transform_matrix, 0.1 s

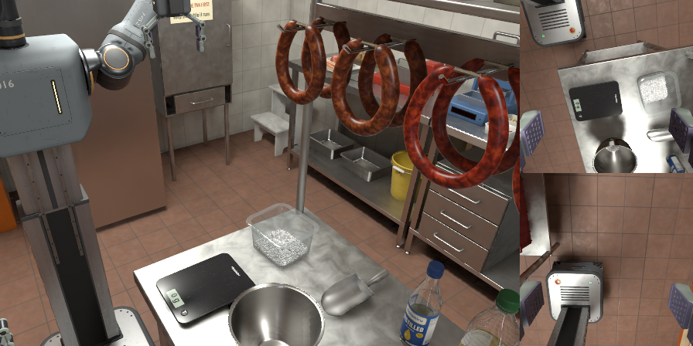R 642 -216 240, 0 0 -100, 0 -100 0, 106. L 241 328 553, -2 3 -100, 15 99 3, 106. Camera 1192 -67 823, -71 48 -51, 55 83 2
right matrix: 1.000 0.001 -0.001 0.642 0.001 -1.000 -0.001 -0.216 -0.001 0.001 -1.000 0.240; gripper: 0.106
left matrix: -0.989 0.148 -0.020 0.241 0.147 0.988 0.035 0.328 0.025 0.031 -0.999 0.553; gripper: 0.106

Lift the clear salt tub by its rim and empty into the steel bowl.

right matrix: 1.000 0.001 -0.001 0.642 0.001 -1.000 -0.002 -0.215 -0.001 0.002 -1.000 0.240
left matrix: -0.953 0.301 -0.016 0.273 0.300 0.952 0.065 0.353 0.034 0.057 -0.998 0.523
